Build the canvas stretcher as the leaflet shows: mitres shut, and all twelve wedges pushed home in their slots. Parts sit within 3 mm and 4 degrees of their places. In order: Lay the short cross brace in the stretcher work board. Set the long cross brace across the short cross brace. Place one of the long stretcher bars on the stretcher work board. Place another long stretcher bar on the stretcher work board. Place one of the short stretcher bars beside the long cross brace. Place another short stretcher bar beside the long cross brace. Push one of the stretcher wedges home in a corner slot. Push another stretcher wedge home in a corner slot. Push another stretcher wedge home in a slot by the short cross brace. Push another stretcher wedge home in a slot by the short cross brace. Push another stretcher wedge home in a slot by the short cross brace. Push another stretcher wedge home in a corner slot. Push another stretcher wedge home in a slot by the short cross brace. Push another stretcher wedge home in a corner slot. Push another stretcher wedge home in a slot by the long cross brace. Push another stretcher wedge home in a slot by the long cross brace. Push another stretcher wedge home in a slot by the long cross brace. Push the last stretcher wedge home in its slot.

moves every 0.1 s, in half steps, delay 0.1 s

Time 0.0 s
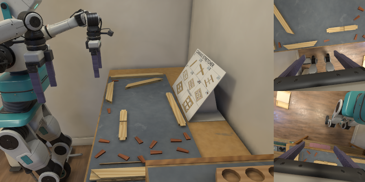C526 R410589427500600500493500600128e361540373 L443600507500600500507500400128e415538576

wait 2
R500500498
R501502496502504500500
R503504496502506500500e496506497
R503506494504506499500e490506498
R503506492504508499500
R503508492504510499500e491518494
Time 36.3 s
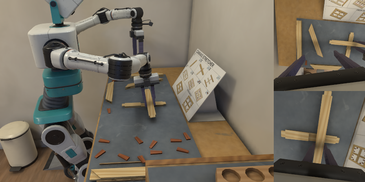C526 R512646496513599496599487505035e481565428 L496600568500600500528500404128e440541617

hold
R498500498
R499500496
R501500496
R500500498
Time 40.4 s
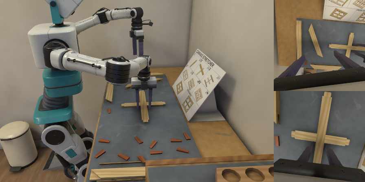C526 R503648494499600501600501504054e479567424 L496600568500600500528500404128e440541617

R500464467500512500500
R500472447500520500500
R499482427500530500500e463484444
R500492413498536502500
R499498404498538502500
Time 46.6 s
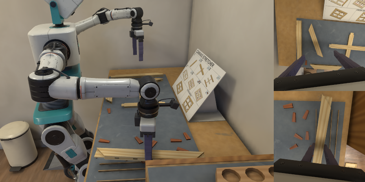C526 R506636394500600500489500401039e432562385 L496600568500600500528500404128e440541617

R530498603500538500500
R529500605502538500500
R531500605502538498500
R529500605500538498500
R529500605500538500500e566500539
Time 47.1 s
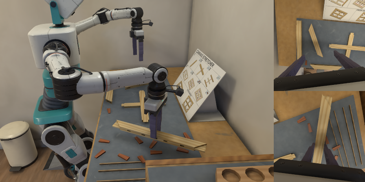C526 R515635422500600500454500411039e446564391 L496600568500600500528500404128e440541617

R532498603500538500500
R534498604500538500500
R532500603500536500500
R534500602500536498500
R534498604502538498500
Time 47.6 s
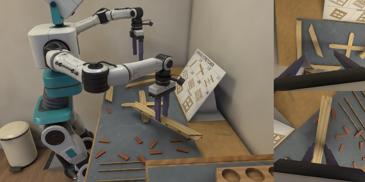C526 R524635452499600499425499434039e465565405 L496600568500600500528500404128e440541617

R534498604502538498500
R534500604500538498500
R532500603500538500500
R532498603500538500500
R531500599500536498500
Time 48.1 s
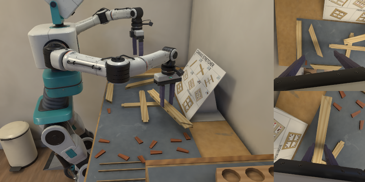C526 R533635481499600500406499466039e481567427 L496600568500600500528500404128e440541617

R528506591500532498500
R523514575500526498500
R516526556500520498500
R510536532500512498500
R506540513
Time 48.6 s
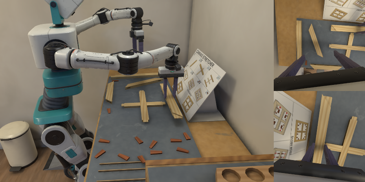C526 R540639504499600500400499494039e487569451 L496600568500600500528500404128e440541617

R502532502
R500522500
R500512500
hold
R500500500
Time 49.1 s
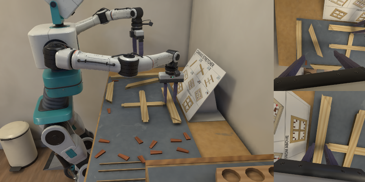C526 R541647505500600500400500495039e487572453 L496600568500600500528500404128e440541617

hold
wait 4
R500502500500502500500
R498504502
R492504501
R486502499
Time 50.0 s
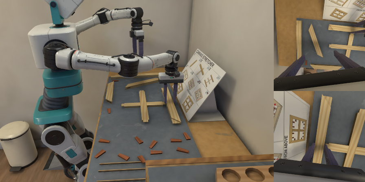C526 R540647506500600500400500496039e487573453 L496600568500600500528500404128e440541617

R482502499e499496486
R480502498e499496486
R484500497e499494486
R490500498e499496492
R494500501e499500496
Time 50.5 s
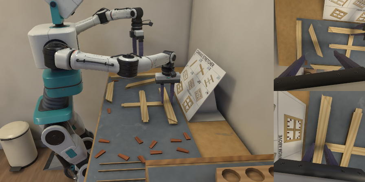C526 R536647505500600500400500496039e487572449 L496600568500600500528500404128e440541617

R494500501
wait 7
R500500500500500500519 L500500500500500500460
L500500500500500500460
L500500500500500500460
hold
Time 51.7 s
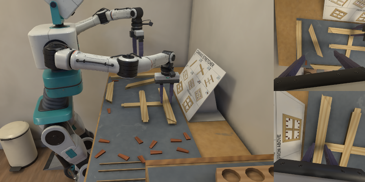C526 R535647505500600500400500496039e486572448 L496600568500600500528500404128e440541617

L500500500500500500460
L500500500500500500468
hold
hold
R500496500 L499504504
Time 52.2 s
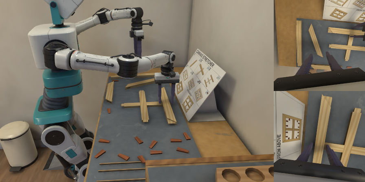C526 R535647505500600500400500496058e487572448 L496600568500600500528500404058e440541617

R500488500 L500512512500502500500
R499476496 L497524526500504500500
R498464487 L497536538500504500500
R497452473 L496548552500506500500
R495442458 L496558564500508500500
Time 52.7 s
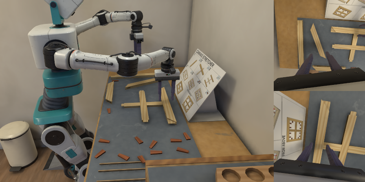C526 R535641503500600500400500496058e486569447 L496606575500600500525500403058e438544621

R494438444 L495564570500510500500
R493436430 L495566572500510500500e470528539
R491440427 L495568572500510500500e471528535
R491448437 L495568570500510500500e472530531
R495460452 L495566570500508500500
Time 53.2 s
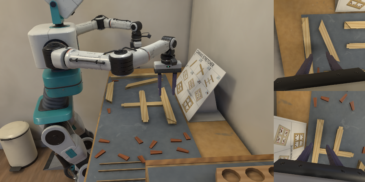C526 R533624486501600501400501496058e482562432 L495625595500600500515500401058e431553632

R496474467 L496564566500508498500
R497486481 L496560556500508498500
R499494492 L498550544502506500500
L499536528502504500500
L499522514
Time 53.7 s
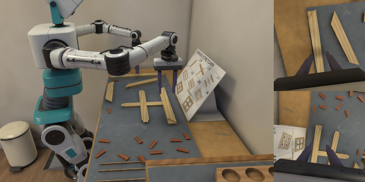C526 R532619479500600500400500496058e480559426 L494641610500600500508500400058e425561637

L499510506
L500504502
L500502500
hold
hold
hold
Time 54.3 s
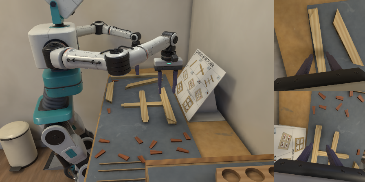C526 R532619479500600500400500496058e480559426 L494643611500600500508500400058e424563638

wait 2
L500504500
L500510500
L500516500
L502518500
L502516500
L500512498
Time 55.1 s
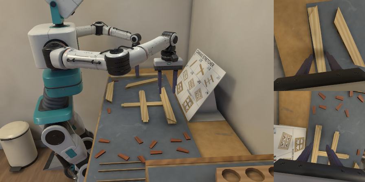C526 R532619479500600500400500496058e480559426 L494646611500600500508500400058e425564637

L500508498
L500502500
hold
hold
L500500500500500500460
L500500500500500500460
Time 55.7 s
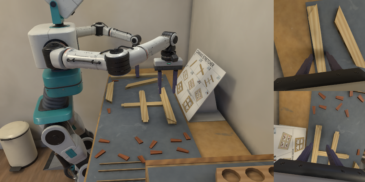C526 R532619479500600500400500496058e480559426 L494648611500600500508500400058e425565637

L500500500500500500460
hold
hold
L500500500500500500460
L500498500500500500490
L500492500500500500490
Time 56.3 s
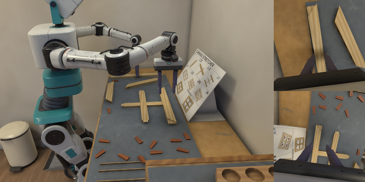C526 R532619479500600500400500496058e480559426 L494648611500600500508500400039e425565637

L500482500500500500490
L500470498e500480502
L499460494500502500500
L494458479500510500500
L489462461500518500500
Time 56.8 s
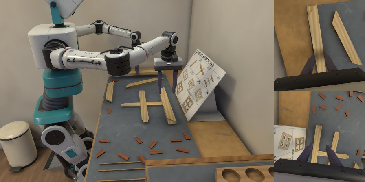C526 R532619479500600500400500496058e480559426 L494640610500600500506500400039e425562638

L485474438500526500500
L480484419500532502500
L477492406500538502500
L474498400500542500500e527492476
L472500397500544500500e529492473
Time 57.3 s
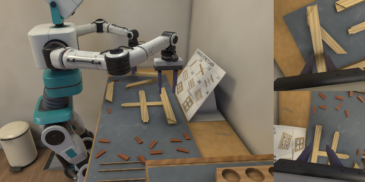C526 R532619479500600500400500496058e480559426 L488635589500600501476501403039e428559635

L472500395498544502500e535496466
L472500395498544502500
L474500398500542500500
L474498398500542500500
L472500397498544502500
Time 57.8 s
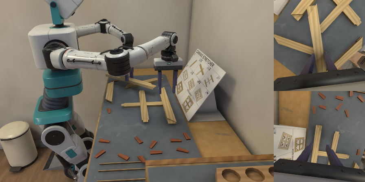C526 R532619479500600500400500496058e480560426 L480635560500600501438501422039e438558624

L472500397498544502500e541496434
L474500398498542500500
L474498396498542500500
L472498395500544500500
L474498398500544500500
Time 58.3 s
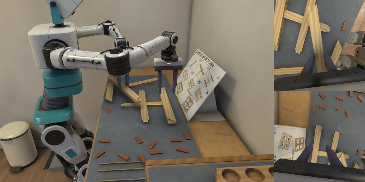C526 R532619479500600500400500496058e480559426 L473635531499600500411500454039e449559605

L474500400498542500500
L476506408498538500500
L478512419498534500500e509506428
L485522438498526500500
L489530459498516498500
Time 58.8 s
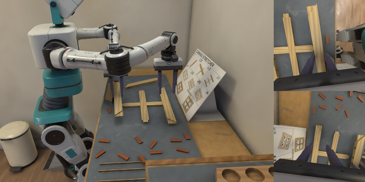C526 R532619479500600500400500496058e480559426 L466637506499600501400499490039e455561581

L496536479498508500500
L499536494
L500526498
L500516500
L500508500
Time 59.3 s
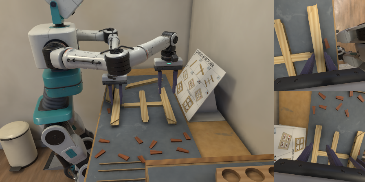C526 R532619479500600500400500496058e480559426 L465646502499600500400499496039e455566575

hold
hold
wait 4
L500502500500500498500
L500506500
L506506501500502498500
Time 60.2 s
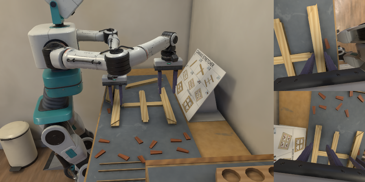C526 R532619479500600500400500496058e480559426 L465647502500600500400500495039e455566575

L512502500
L518502501
L520502502
L516502501
L512500500
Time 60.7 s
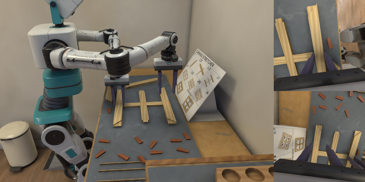C526 R532619479500600500400500496058e480559426 L469648502500600500400500496039e455567575

L508500499
L506500501
L504500501
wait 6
L500500500500500500519
hold
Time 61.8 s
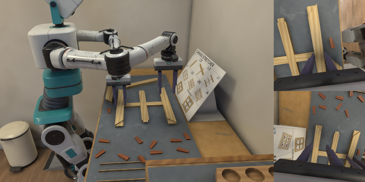C526 R532619479500600500400500496058e480559426 L470648502501600500400501496039e455567575

hold
hold
hold
hold
L500496500
L500490500
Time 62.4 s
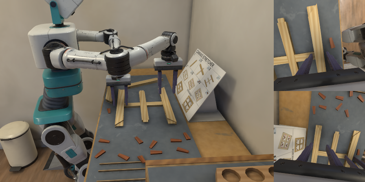C526 R532619479500600500400500496058e480559426 L470648502501600500400501496058e455567575

L503482505500502500500
L506474513500504500500
L511472526500512500500
Re500502500 L518476544500520500500e499478538
L529482564500528500500
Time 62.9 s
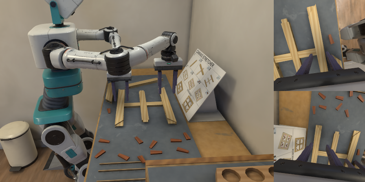C526 R532619479500600500400500496058e480559426 L472642507501600500400501503058e455564578

L536490580502534500500
L541498589502538502500
L542500591500540502500
L542500593500540500500
L540500593500542498500
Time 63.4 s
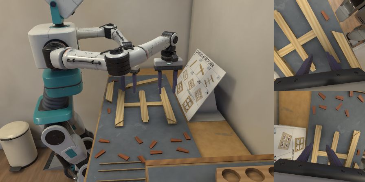C526 R532619479500600500400500496058e480560426 L483640530500600500407500537058e452562596

L540502593502542500500e480494553
L542502593502540500500
L544500592500540500500
L542500593500542500500
L542500591502540500500
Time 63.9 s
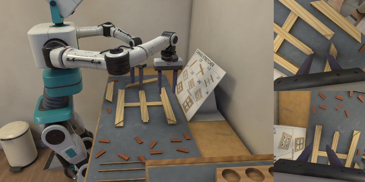C526 R532619479500600500400500496058e480559426 L495640556500600499429500570058e447562611

L539504586502538498500
R500500500 L533506573500532498500
L526508558500526500500
L517510538500518500500
L511510518500508498500
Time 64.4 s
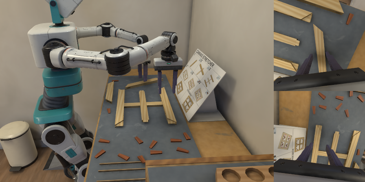C526 R532619480500600500400500496058e480559426 L504641576499600500454500589058e443564618

L505508507
L501504504502502500500
hold
L500500498500500500500
hold
hold
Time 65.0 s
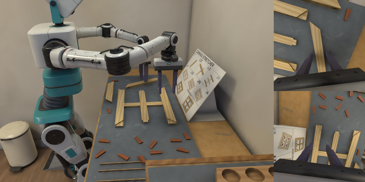C526 R532619479500600500400500496058e480559426 L505643578500600500456500590058e443565618

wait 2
L500504500
L498510500
L498516498e498500502
L500520498
L502516498
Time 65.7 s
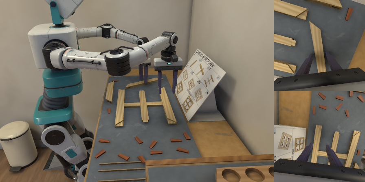C526 R532619479500600500400500496058e480560426 L505646577500600500456500590058e443565618

L500512500
hold
L500502500
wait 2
L500500500500500500460
L500500500500500500460
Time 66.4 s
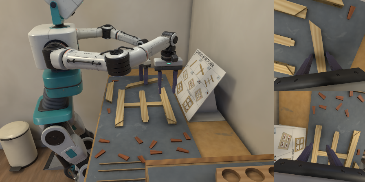C526 R532619479500600500400500496058e480560426 L505648577500600500456500590058e443567617

L500500500500500500460
L500500500500500500460
L500500500500500500460
hold
L500498500
L500492500
L500482500
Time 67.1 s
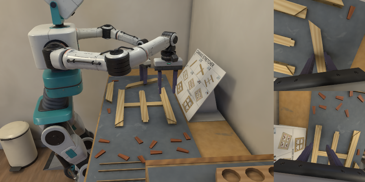C526 R532619479500600500400500496058e480560426 L505648577500600500456500590039e443567617

L500470500500498500500
L500460498500496500500
L499458496500488500500
L499462496500478500500
L497474493500468500500
